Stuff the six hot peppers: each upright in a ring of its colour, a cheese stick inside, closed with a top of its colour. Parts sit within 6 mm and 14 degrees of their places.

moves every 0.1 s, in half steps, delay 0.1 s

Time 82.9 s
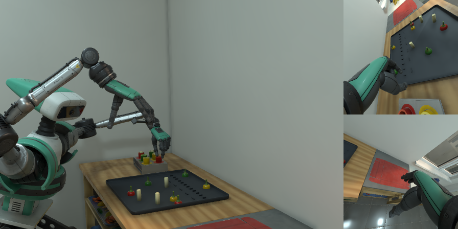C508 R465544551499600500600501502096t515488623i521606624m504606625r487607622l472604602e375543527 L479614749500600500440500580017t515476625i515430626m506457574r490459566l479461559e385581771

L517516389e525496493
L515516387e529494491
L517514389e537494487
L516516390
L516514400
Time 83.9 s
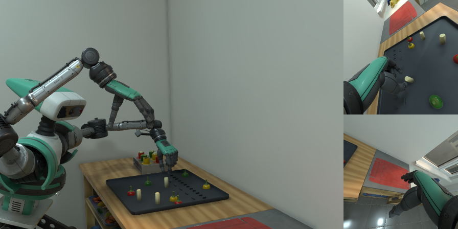C508 R465544551499600500600501502096t515488623i521606624m504606625r487607622l472604602e375543527 L486621703500600500440500580017t515476625i515430626m506457574r490459566l479461559e401581765

hold
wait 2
L500510500
L500522500
L502532501
L502530501501500498500t500496500i500504500
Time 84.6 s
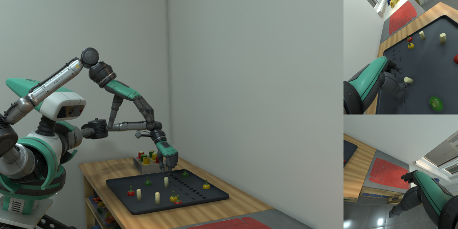C508 R465543551500600500600500502096t515488623i521606624m504606625r487607622l472604602e375543527 L487623703500600500440500580017t515476625i515430626m506457574r490459566l479461559e401581765

L500524500t500490500i500510500
L497516500t500497499i500505499
L499508502t500494499i500506499m500500498r500500498l500500499
Lt500497500i500505500m499500500r500501500l500500501
Lt500498500i500504500l500500501
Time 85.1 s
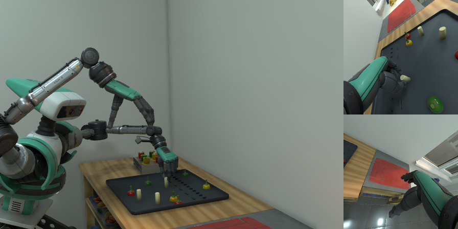C508 R465543551500600500600500502096t515488623i521606624m504606625r487607622l472604602e375543527 L487628703501600500440500580008t515470624i515437625m506457574r490459566l479461559e401583765

Lt500501500i500501499m500500501r500500501l500500501
Lt501498499i501503498m500500498r500499498l500500498
Lm500500497r500500497l501500497
L500496500t501494499i501504500r500500497
L500484500m500500497r500500497l501499498e500488500
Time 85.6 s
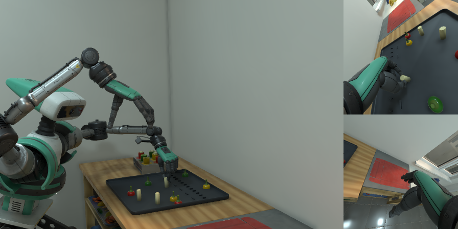C508 R465544551499600500600501502096t515488623i521606624m504606625r487607622l472604602e375543527 L487628703501600500440500580006t515470624i516440625m506457573r490460564l478461558e401583765

L498468506t500495499m500500497l500499498
L489456532r500499498
L478454561
L469454586
L465456598
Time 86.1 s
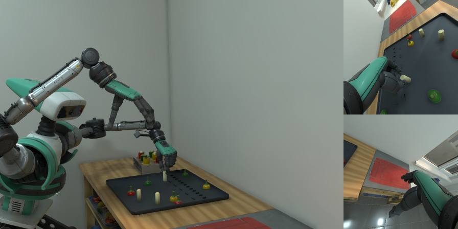C508 R465544551499600500600501502096t515488623i521606624m504606625r487607622l472604602e375543527 L485621709501600500440500580005t515468624i516439626m506456569r490459561l479460555e397581767

L463462604499500502500
L462466606
L462470606
L464472607
L464474607
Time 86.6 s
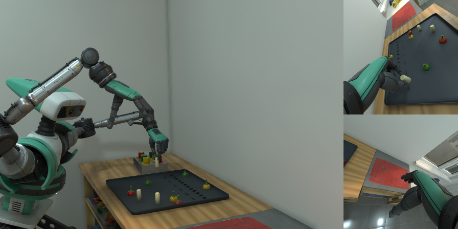C508 R465544551499600500600501502096t515488623i521606624m504606625r487607622l472604602e375543527 L475611735501600499440501580005t515468624i516439626m506456569r490459561l479460555e383581772

L463476609
L463478609
L463482609
L463486609
L461490608
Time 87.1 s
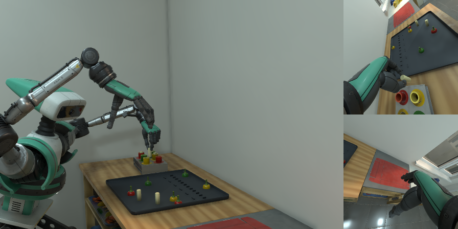C508 R465543551500600500600500502096t515488623i521606624m504606625r487607622l472604602e375543527 L466606762501600499440501580005t515468624i516439626m506456569r490459561l479460555e374580773

L466498597
L471504583
L480508557
L488508536
L494506515
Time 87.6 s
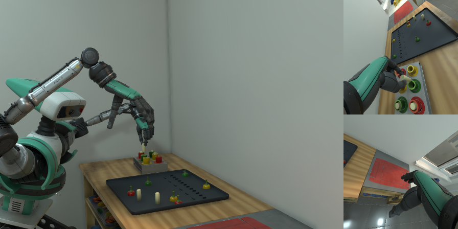C508 R465543551500600500600500502096t515488623i521606624m504606625r487607622l472604602e375543527 L457605785501600499440501580005t515468624i516439626m506456569r490459561l479460555e374580773

L498502506502500501500
hold
hold
hold
L502514501
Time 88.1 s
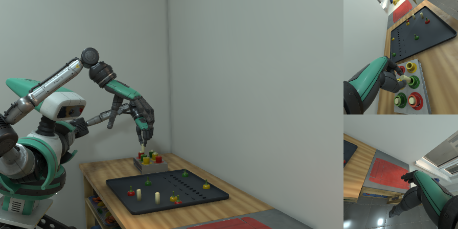C508 R465544551500600500600501502096t515488623i521606624m504606625r487607622l472604602e375543527 L457606787500600500440500580005t515468624i516439626m506456569r490459561l479460555e374580773

L503528502
L502538501
L500540500
L500538500
L500532500t501497500
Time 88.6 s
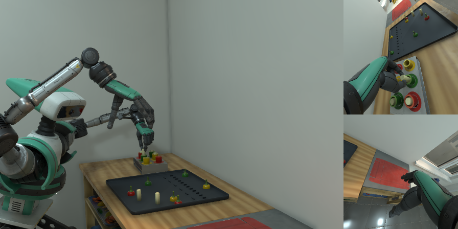C508 R465544551499600500600501502096t515488623i521606624m504606625r487607622l472604602e375543527 L457614788500600500440500580005t515468624i516439626m506456569r490459561l479460555e373581773

L500522500t500499500i500501500
L500512500t500501500i500499500
Li500498500
Lt500502500i500498500
Lt500502500i500497500
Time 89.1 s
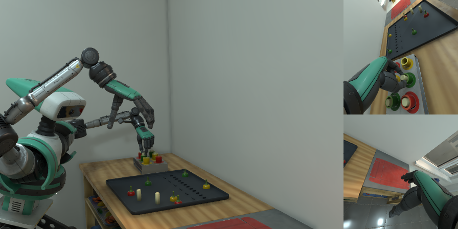C508 R465543551500600500600501502096t515488623i521606624m504606625r487607622l472604602e375543527 L457618788500600500440500580007t515470624i516438626m506456569r490459561l479460555e372581773

Lt500504500i500496500
Lt500502500i499496500m500500502r500500502l500500502
Lm500501503r500501503l500501502
L498496499i499499499m500501503l500501503
L498484499m500500502r500500502
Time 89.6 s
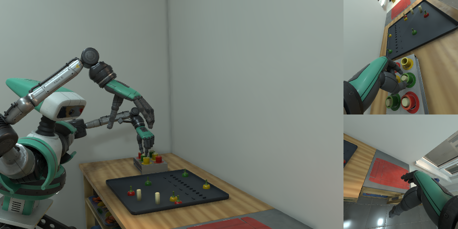C508 R465544551499600500600501502096t515488623i521606624m504606625r487607622l472604602e375543527 L457618788500600500440500580012t515473624i515433626m506457571r490460563l478460557e372581773

L499472492t500501500i500499500m500500502r500500502l500500502
L500468463500502500500t500503500i500497500m500499502
L500474428502504501500
L500484401502504501500r500500501
L499492390500506500500t500501500
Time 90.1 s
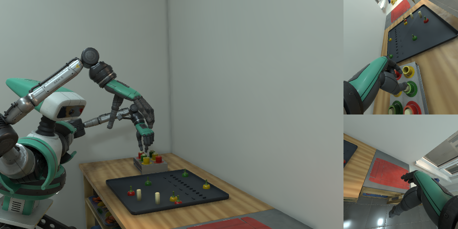C508 R465543551499600500600501502096t515488623i521606624m504606625r487607622l472604602e375543527 L457612778500600501442499581016t515475624i516431625m506457574r490460565l478461559e370581773

L499500386498506499500
L499502386498508499500
L501504384497508500500
L501506384497508500500
L501508384500506500500
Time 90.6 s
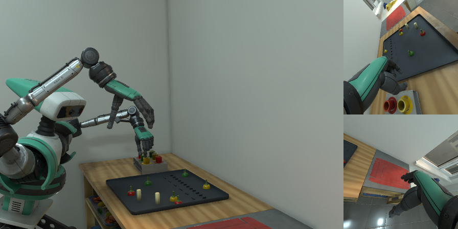C508 R465543551499600500600501502096t515488623i521606624m504606625r487607622l472604602e375543527 L458612749500600500447499585017t515476624i516431625m506456574r490460566l478461559e366580773

L499508386500506500500
L499510386498508499500
L501510387498508499500
L501510387498508499500
L501510387499508502500
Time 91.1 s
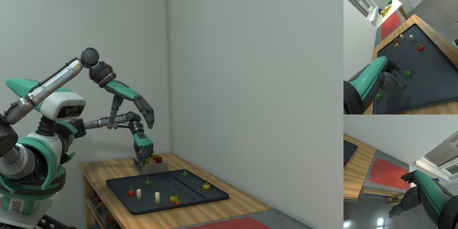C508 R465543551499600500600501502096t515488623i521606624m504606625r487607622l472604602e375543527 L458615720500600501452499588017t515476624i516431625m506456574r490460566l478461559e372581773

L499512386499508502500e561502495
L501512384498506499500
L499512386500506497500
L499514386500506500500
L501512387500506500500
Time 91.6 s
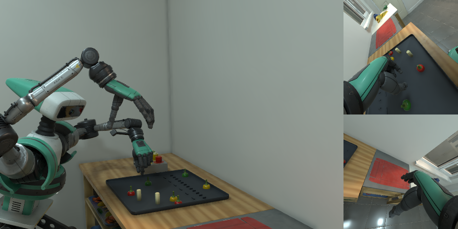C508 R465543551500600500600500502096t515488623i521606624m504606625r487607622l472604602e375543527 L458618690500600501458499591017t515476624i516431625m506456574r490460566l478461559e388582770

L500512388498506499500
L500510398498506499500e576500461
L499508413498506499500e566496461
L500504438
L499504460
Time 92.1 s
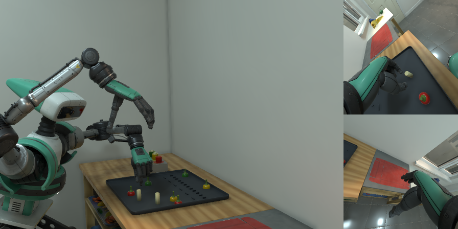C508 R465544551499600500600501502096t515488623i521606624m504606625r487607622l472604602e375543527 L459621665500600501463499593017t515476624i516431625m506456574r490460566l478461559e409582761

L499502482
hold
hold
hold
hold
L497510500
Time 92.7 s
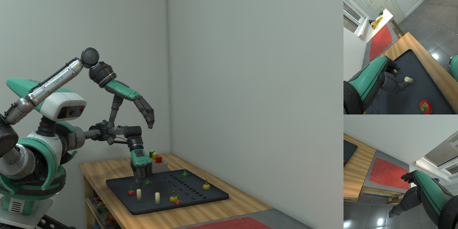C508 R465544551500600500600501502096t515488623i521606624m504606625r487607622l472604602e375543527 L459621661500600500463500593017t515476624i516431625m506456574r490460566l478461559e412583758

L497520500500502500500
L497526500
L500526500t500497500i499502500
L500522500t500491500i500508500
L500516500t500488500i500511500
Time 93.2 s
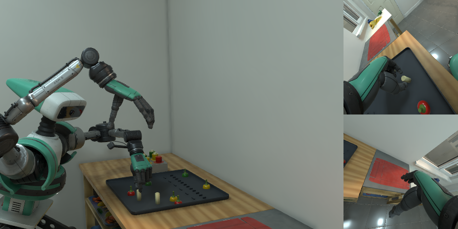C508 R465544551499600500600501502096t515488623i521606624m504606625r487607622l472604602e375543527 L458627661500600500463500593015t515474624i515431625m506456574r490460566l478461559e412584759

Lt500497499i500503499l501500500
Lt500496499i500504499m500500498r500500498l501500498
Lt501494499i501505499m500500497r500500497
L500500500t501494499l500500497
Lm500500497r500500497
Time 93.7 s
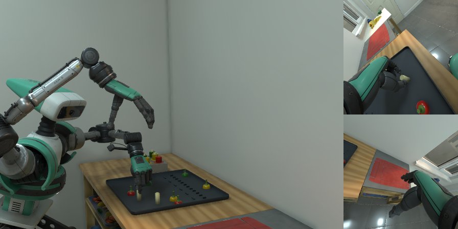C508 R465544551499600500600501502096t515488623i521606624m504606625r487607622l472604602e375543527 L458628661500600500463500593005t515467624i515438625m506456572r490460564l479461558e412585759

Lm500500497l500499498
Lr500499498
hold
L499492502
L499478504
L505468524500498500500
L510470557500496500500
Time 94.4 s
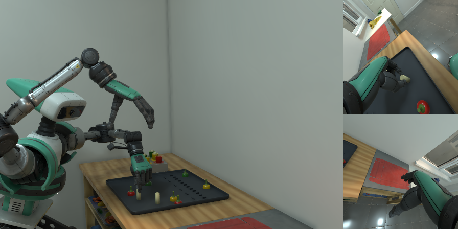C508 R465544551499600500600501502096t515488623i521606624m504606625r487607622l472604602e375543527 L458627662500600500463500593005t515467624i516438626m506456569r491459561l479460555e412585759

L515472588499494502500
L517474606499494502500
L517474612500494500500e430488535
L519474613500494500500e434490529
L519474613502492501500e442490522
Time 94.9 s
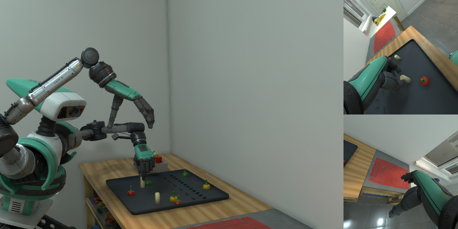C508 R465543551500600500600501502096t515488623i521606624m504606625r487607622l472604602e375543527 L462619683500600499459501591005t515467624i516438626m506456569r491459561l479460555e398583767

L519478613502492501500
L521478614500492500500
L519478616500492500500
L519478616502492501500
L518480615502492501500
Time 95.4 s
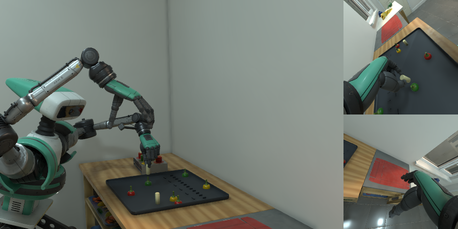C508 R465544551499600500600501502096t515488623i521606624m504606625r487607622l472604602e375543527 L467614712500600499453501588005t515467624i516438626m506456569r491459561l479460555e384582771

L519482613502492501500
L518482615500492500500
L519482616500492500500
L519484616503492500500
L519486613503492500500
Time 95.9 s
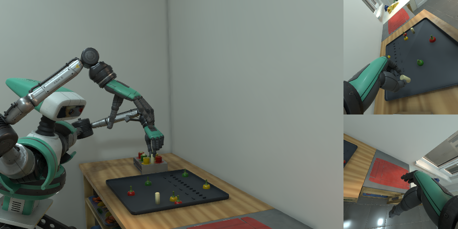C508 R465544551500600500600500502096t515488623i521606624m504606625r487607622l472604602e375543527 L471609742500600499447501585005t515467624i516438626m506456569r491459561l479460555e381581772

L521488614502492501500
L520492609500492500500e529492494
L516496596502494501500
L512496575503496500500
L508500550
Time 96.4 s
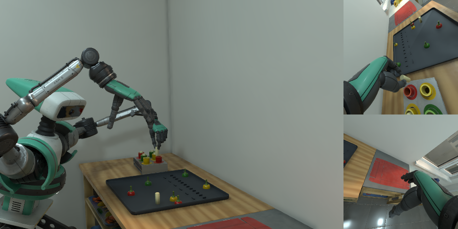C508 R465544551499600500600501502096t515488623i521606624m504606625r487607622l472604602e375543527 L475606770500600499441501581005t515467624i516438626m506456569r491459561l479460555e387580771

L506500529
hold
L500500503500498500500
hold
hold
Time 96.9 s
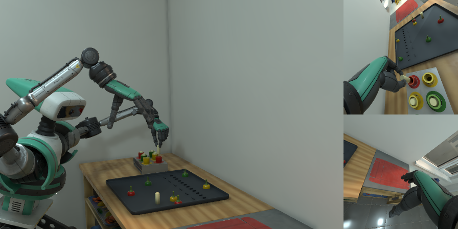C508 R465544551500600500600500502096t515488623i521606624m504606625r487607622l472604602e375543527 L477606777500600500440500580005t515467624i516438626m506456569r491459561l479460555e391580769

hold
L500510497501500498500
L498524496
L498534499
L500538500
L500538500
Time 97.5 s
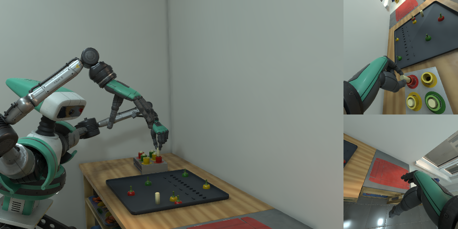C508 R465544551499600500600501502096t515488623i521606624m504606625r487607622l472604602e375543527 L476611777500600500440500580005t515467624i516438626m506456569r491459561l479460555e389581770

L498534499t500497500i500504499
L499522502t500499500i500501500
L500512500t500501500i500499500
L500504500i500498500
Lt500502500i500498500
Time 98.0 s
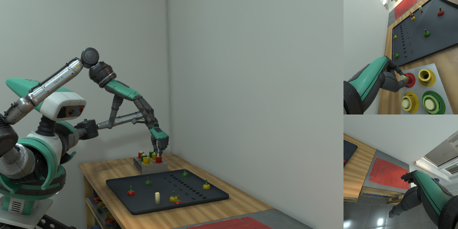C508 R465543551500600500600500502096t515488623i521606624m504606625r487607622l472604602e375543527 L477618777500600500440500580006t515468625i516438626m506456569r491459561l479460555e388582770

Lt500502500i500497500
Lt500504500i500496500
Lm500500502r500500502l500500502
Li499499500m500501503l500501503
Lm500501503
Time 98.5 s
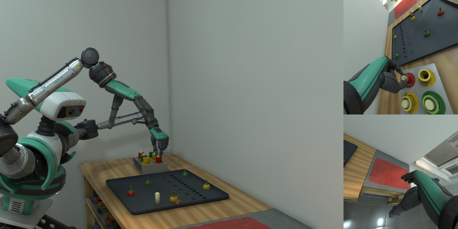C508 R465543551500600500600501502096t515488623i521606624m504606625r487607622l472604602e375543527 L476618777500600500440500580011t515471625i516434626m506456569r491459561l479460555e388582770

L500496500m500500502r499500502l500501502
L500484497m500500502
L500472490t500502500i500499500r500500502l500500501
L500468463500498500500t500504500i500497500m500500502
L499472430500496500500m500499502
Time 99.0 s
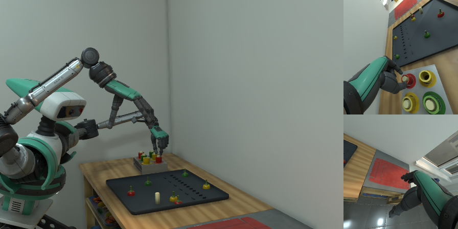C508 R465543551499600500600501502096t515488623i521606624m504606625r487607622l472604602e375543527 L476615776500600500440500580012t515473625i515433626m506457573r490459565l478461559e388582770

L499482403500494500500r500501501
L500492388500494500500
L501498384498494499500
L501502384498492499500
L499504386497492500500
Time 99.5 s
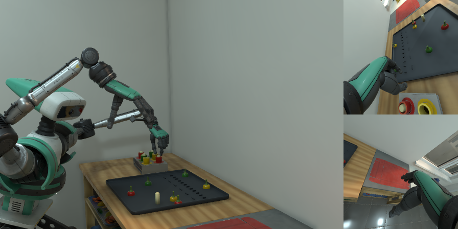C508 R465544551499600500600501502096t515488623i521606624m504606625r487607622l472604602e375543527 L477612752501600500436500577018t515476625i515430626m506456575r490460566l478461559e383582772

L501506384499494502500
L501508384500494500500e520494497
L501508384498492499500
L499506386498492499500
L499510386500492500500
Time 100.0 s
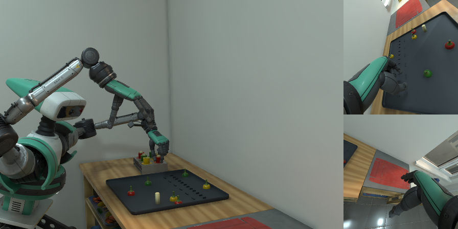C508 R465544551499600500600501502096t515488623i521606624m504606625r487607622l472604602e375543527 L477613723500600500431500573018t515476625i515430626m506456575r490460566l478461559e385581771

L502510385500492500500
L501510384498492499500
L499510386498494499500
L499512386500494500500e565496468
L501512384500494500500
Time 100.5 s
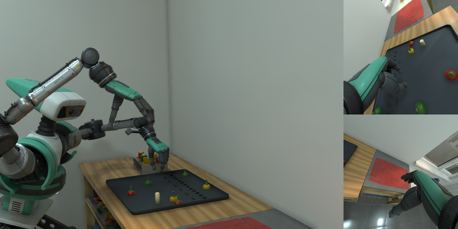C508 R465544551499600500600501502096t515488623i521606624m504606625r487607622l472604602e375543527 L478616694500600500427500568018t515476625i515430626m506456575r490460566l478461559e399582766

L501512384500492500500
L499512386498492499500
L500512388498494499500e571496440
L500510398498494499500
L499508413
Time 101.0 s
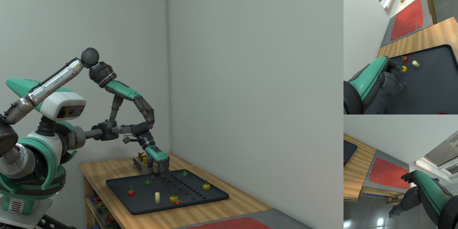C508 R465544551499600500600501502096t515488623i521606624m504606625r487607622l472604602e375543527 L478619664500600500423500564018t515476625i515430626m506456575r490460566l478461559e418582754

L499506437500496500500
L499504460
L500500483
hold
hold
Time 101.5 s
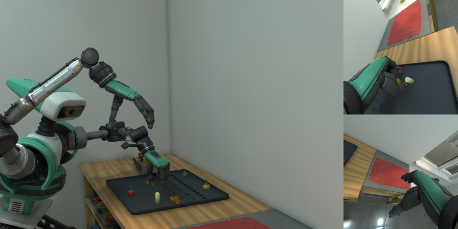C508 R465544551500600500600500502096t515488623i521606624m504606625r487607622l472604602e375543527 L478621650500600500421500562018t515476625i515430626m506456575r490460566l478461559e427581744

hold
hold
L498512499
L497522500
L497530500
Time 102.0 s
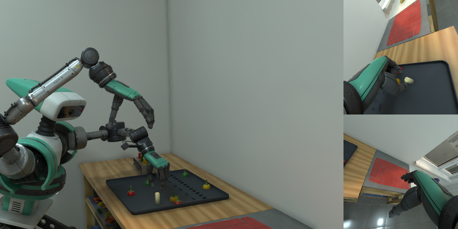C508 R465544551500600500600500502096t515488623i521606624m504606625r487607622l472604602e375543527 L478622650500600500422500562018t515476625i515430626m506456575r490460566l478461559e427582744

L499530502t500496500i500505500
L500526500t500490500i500511500
L500518500t500494500i500505499
L500508500t501494499i501507498m500500498r500499498l501500499
Lt500498500i500505500m499500500r500499500l501500500
